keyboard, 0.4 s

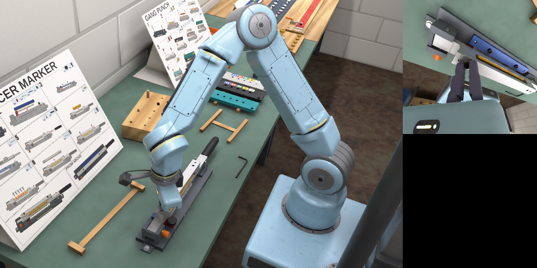R -29 770 690, 0 100 0, -33 -1 94, 9. Base. Camera 1717, 5 62 78, 100 -9 0

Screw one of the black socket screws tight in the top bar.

> d3 s2 e40 x8
